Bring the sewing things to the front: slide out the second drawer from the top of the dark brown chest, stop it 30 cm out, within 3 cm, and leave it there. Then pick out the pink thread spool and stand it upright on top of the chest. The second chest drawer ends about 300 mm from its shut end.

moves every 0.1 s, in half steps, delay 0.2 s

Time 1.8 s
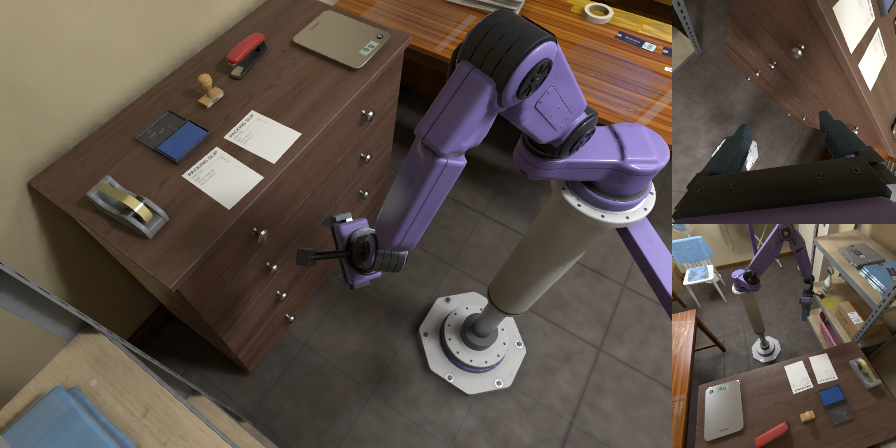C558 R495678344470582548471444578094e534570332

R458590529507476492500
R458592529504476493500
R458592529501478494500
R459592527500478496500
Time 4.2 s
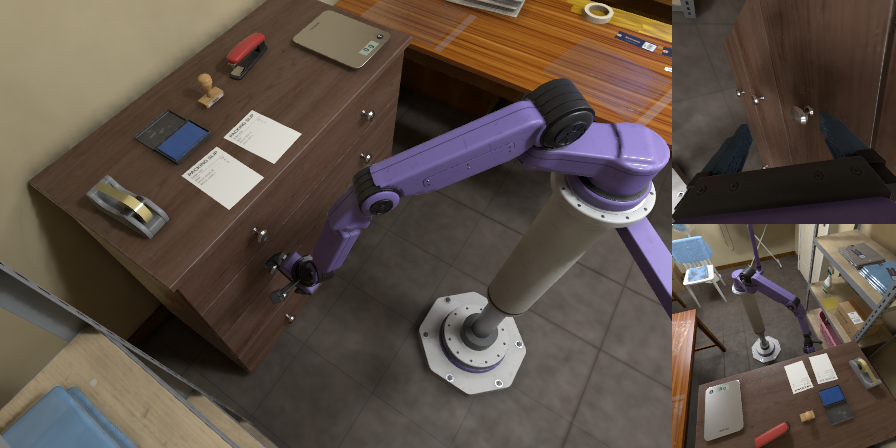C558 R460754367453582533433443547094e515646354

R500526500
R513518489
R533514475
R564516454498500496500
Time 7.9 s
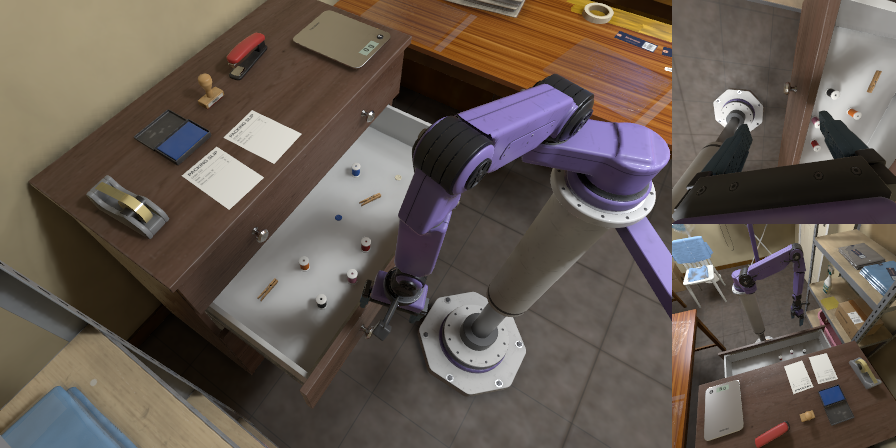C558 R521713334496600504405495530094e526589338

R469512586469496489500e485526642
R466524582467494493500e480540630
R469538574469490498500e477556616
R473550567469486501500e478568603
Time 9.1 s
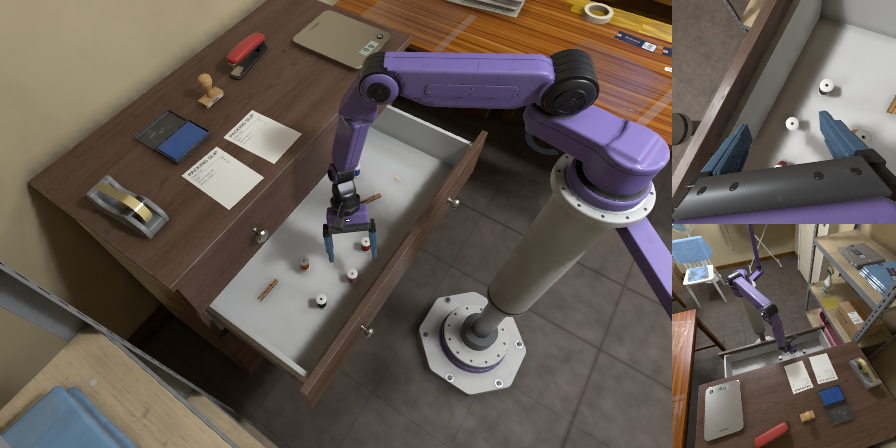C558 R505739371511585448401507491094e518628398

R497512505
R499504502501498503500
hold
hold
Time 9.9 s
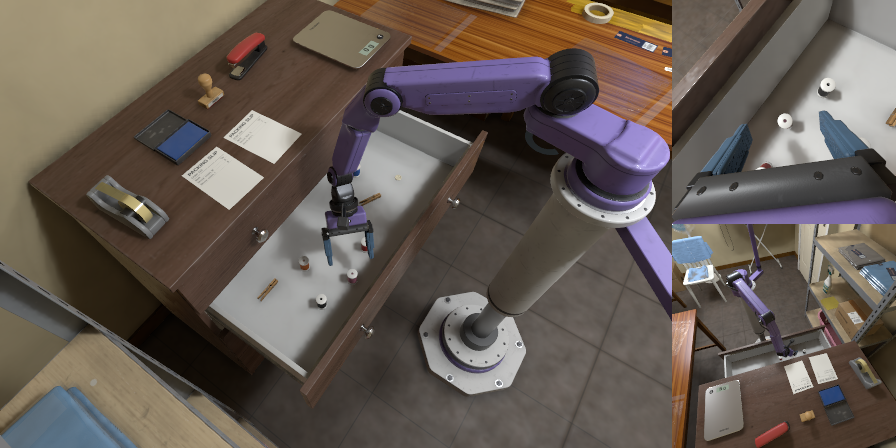C558 R504746372510583445402500482094e520636399

R503560479
R503554483
R502544489
R501532494
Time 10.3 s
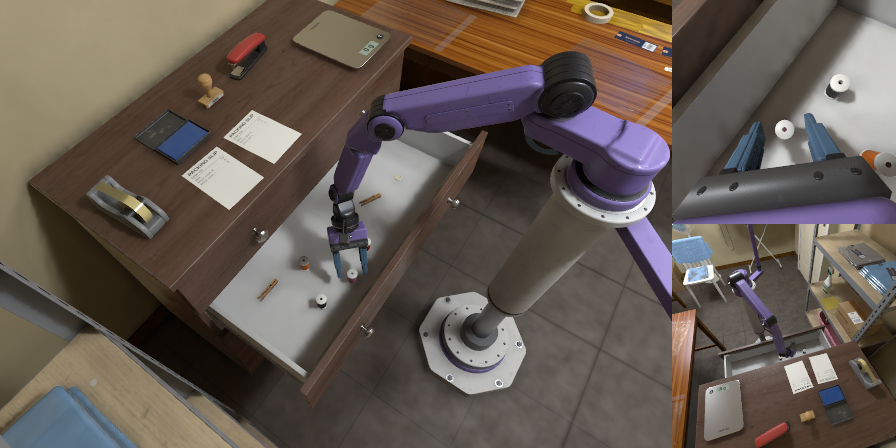C558 R505759368510583445402501482056e523650394

R501516498
hold
hold
hold
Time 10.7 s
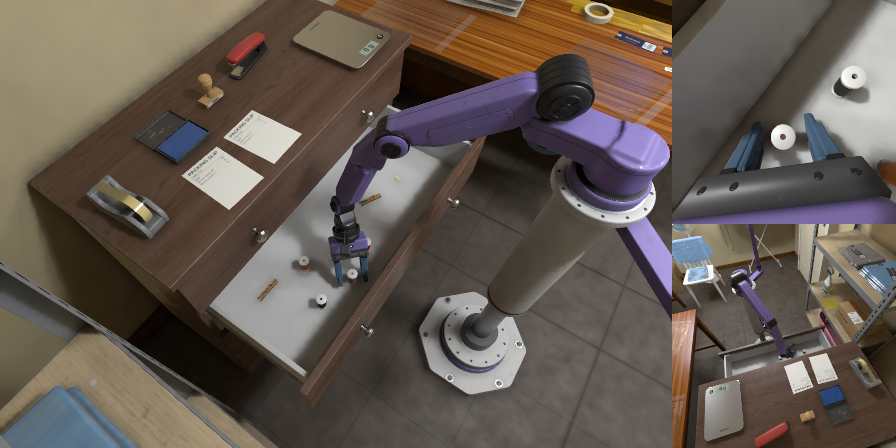C558 R505764366510583445402500483056e525654393

R500500500500502500460
R500500500500502500460
R500500500500500500460
hold
R500500500500500500460
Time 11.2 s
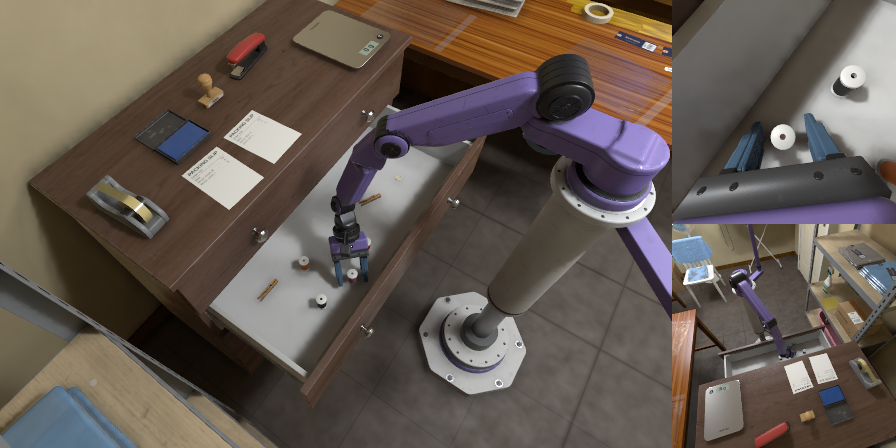C558 R505764366510583445401500483055e525654393

hold
R498488499
R498466499
R499442502
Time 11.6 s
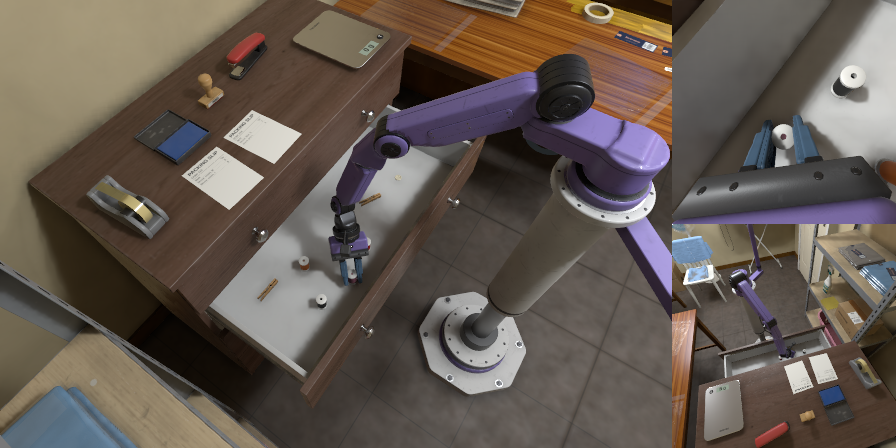C558 R505764366510583445401500483026e524653393

R500422504
R498408508498506499500
R495400513498520499500
R491396520500530500500
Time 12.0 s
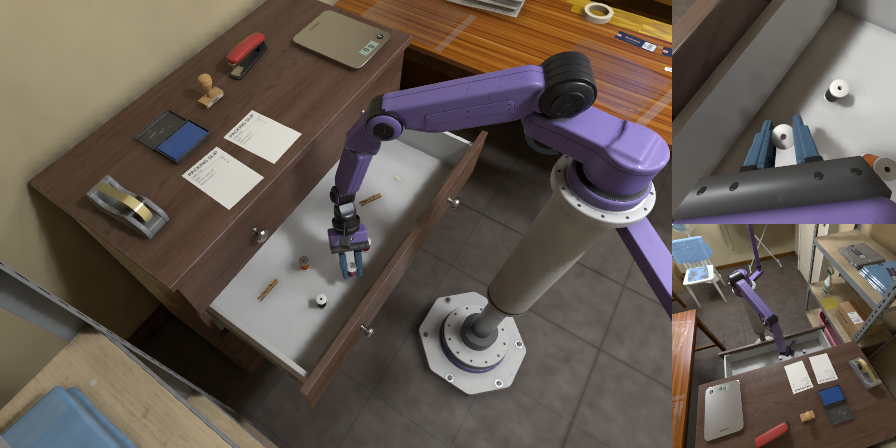C558 R505750367509583445401500484026e519635396

R489396524500532500500
R488396525498532499500e503394523
R489394524498532499500
R487394523498534499500
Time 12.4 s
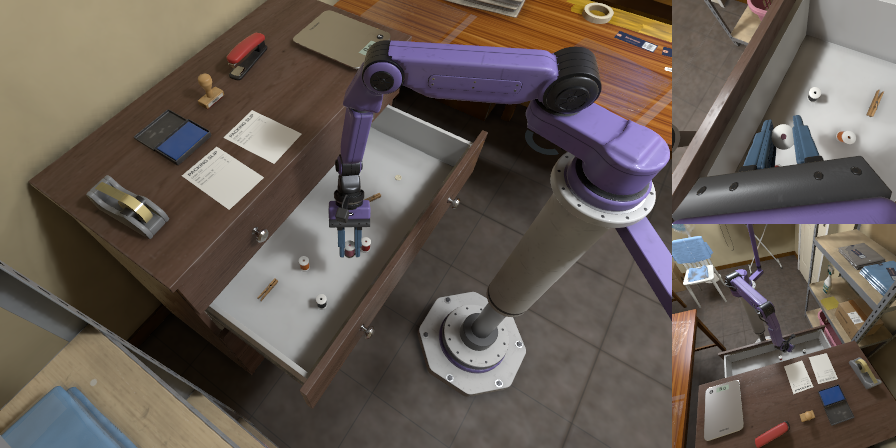C558 R503727372496583445400500506026e519610401

R487396527498534499500
R487396527500532500500
R487396527500534500500
R487396527497534501500
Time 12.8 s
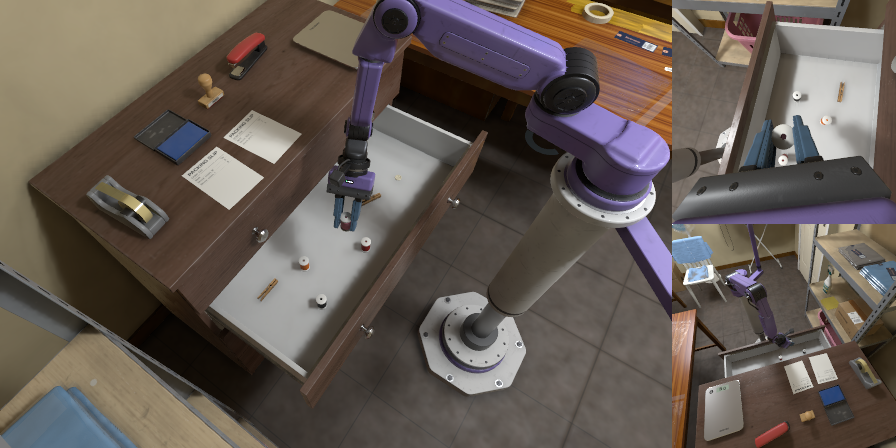C558 R500703377483583447405500531026e526587403

R486394529497534501500
R486396531500532500500
R483398537500534500500
R481406549498534499500
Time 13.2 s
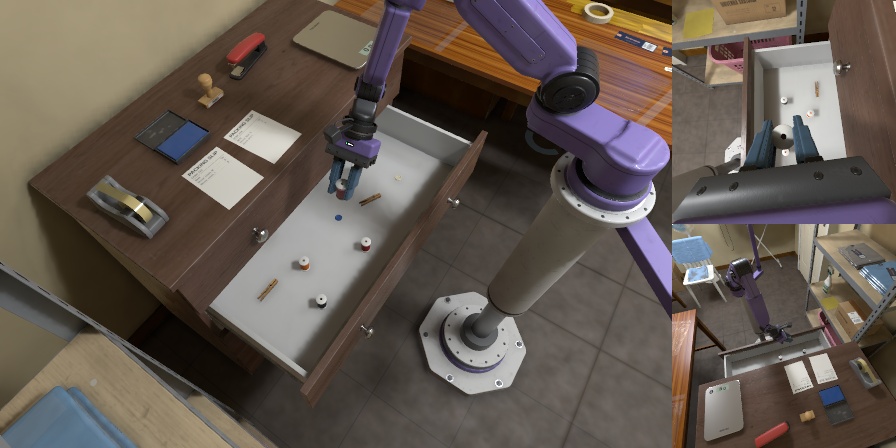C558 R498680383470583453416500554026e540567402

R476418565498532499500e551456495
R471438582500532500500e532474505
R470462596500534500500
R468484606500534500500
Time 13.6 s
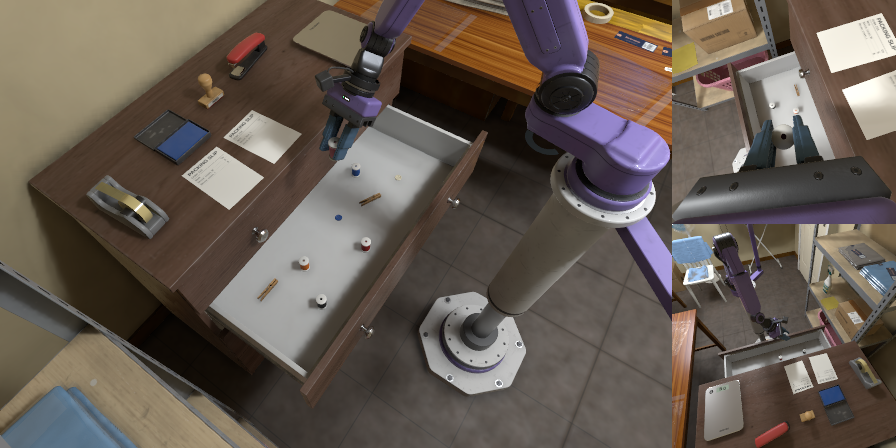C558 R493660396459583462432500573026e552557402

R466500610502534501500
R467512608502532501500
R468518606500532500500
R471530601500532500500
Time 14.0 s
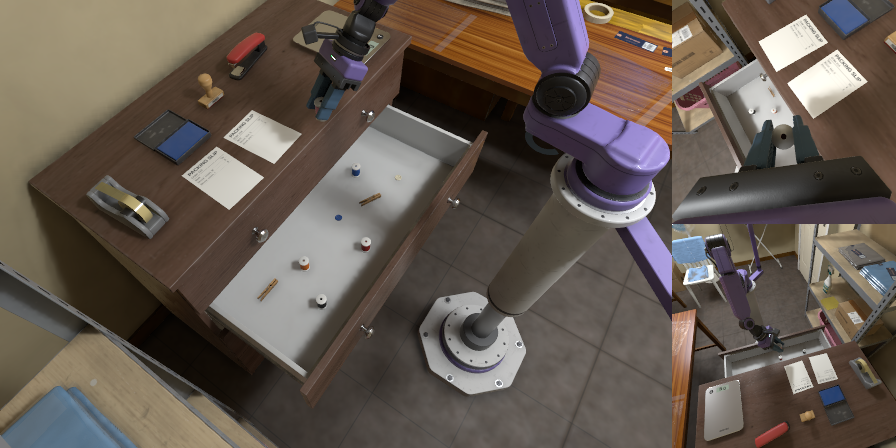C558 R485657419451583473453500588026e551561411

R474548589502532501500
R481554570502528501500
R488546544502522501500
R494532522500512500500
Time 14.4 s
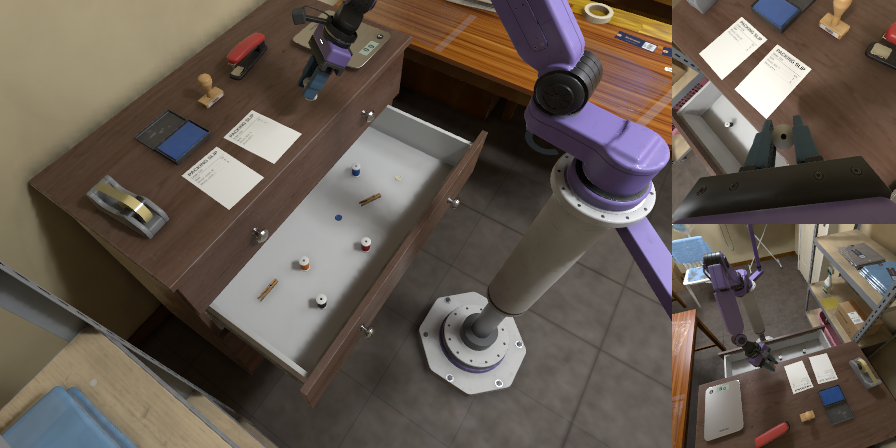C558 R479666440446583486475501597026e546571420

R498514508500504500500
hold
hold
hold
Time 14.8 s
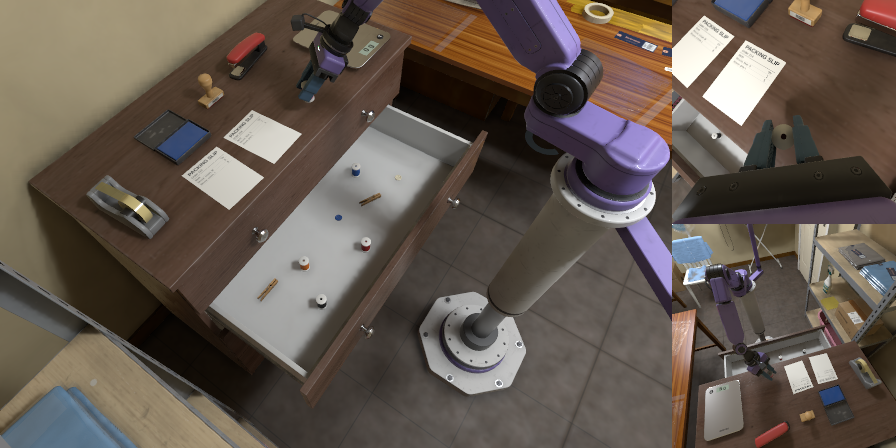C558 R478671444445583490483500599026e544574422

hold
R498510499
R498518499
R500522500
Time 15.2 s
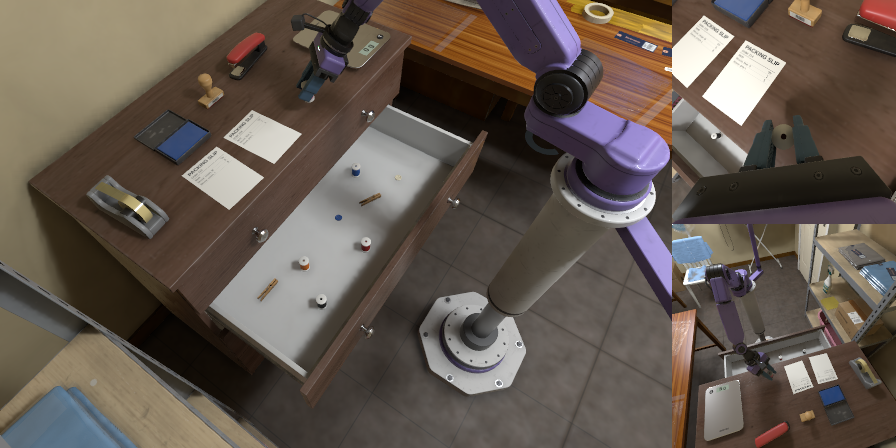C558 R478672444445583490483500599026e544574422

R502522501
R500520500
R500518500
R501512498
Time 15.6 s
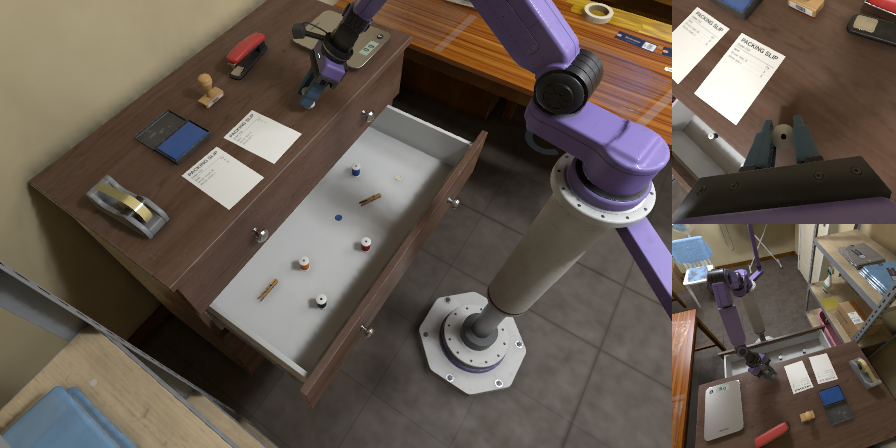C558 R478677444445583490483500599026e542577423

hold
hold
R500502500500500500540
R500502500500500500540
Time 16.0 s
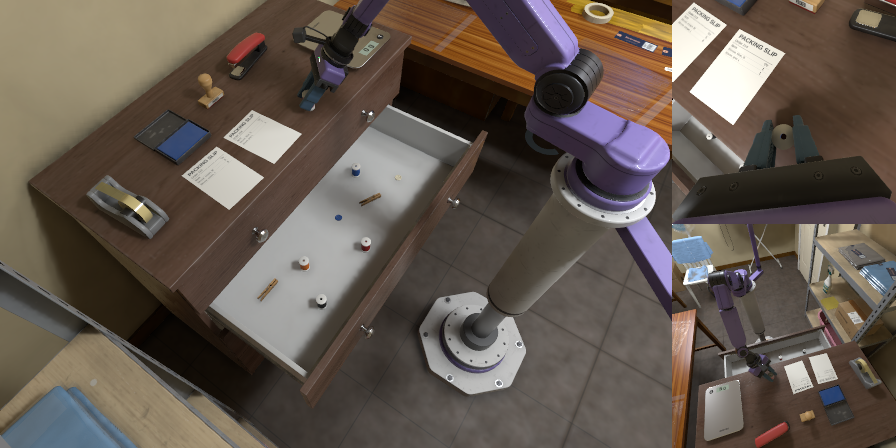C558 R478678444445583490483500599026e542578424

R500502500500500500540
R500502500500500500540
R500502500500500500540
R500500500500500500516
R503496499
R511480502
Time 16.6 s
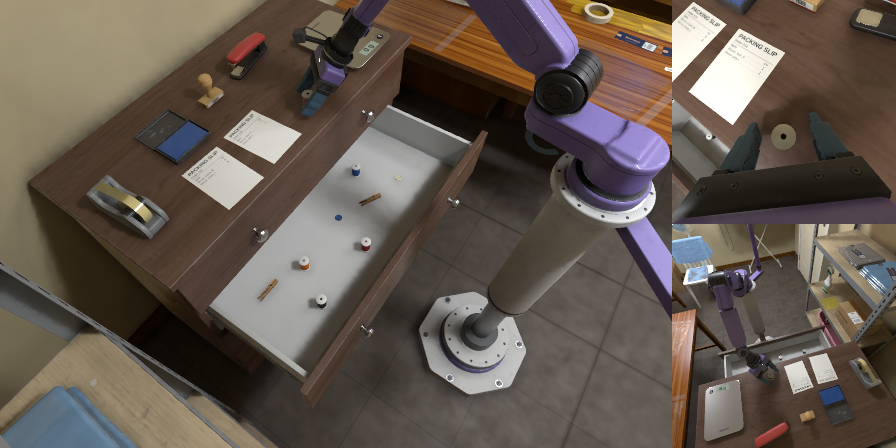C558 R478678444445583490483500599066e542578424

R521458503
R532436505
R540422507
R546416508e549440471
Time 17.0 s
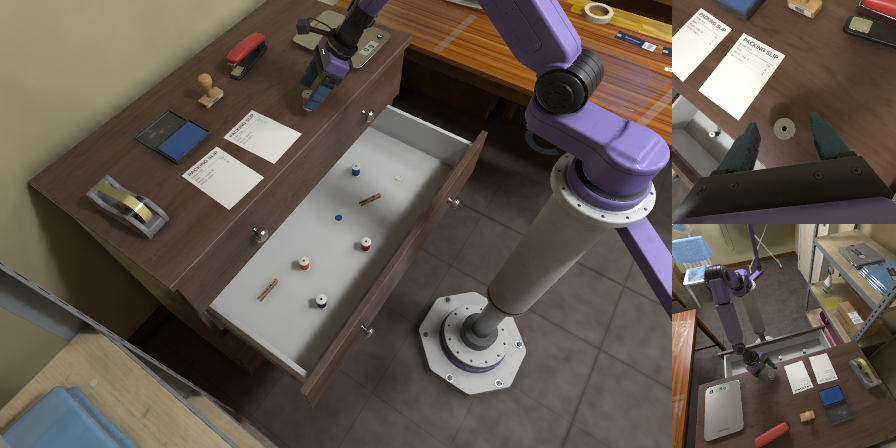C558 R482669445445583490483500599069e547571422

R550418506e548446465
R540436502
R528458504
R512478503
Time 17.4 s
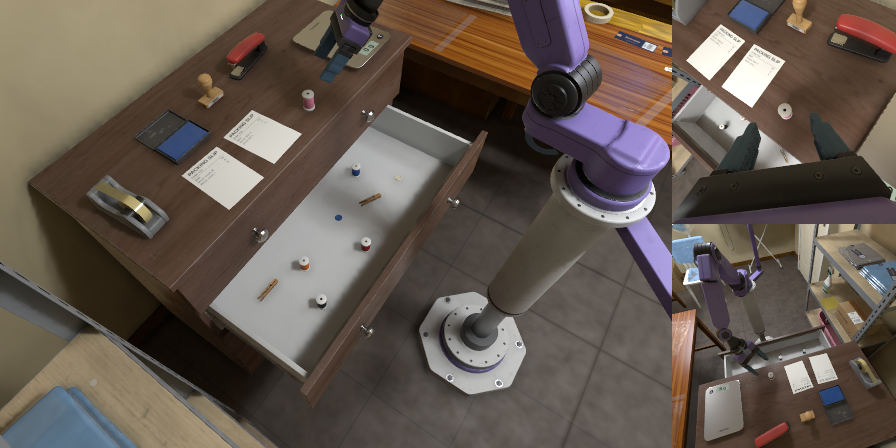C558 R492652446445583491483500599069e558559416

R504494500
hold
hold
hold
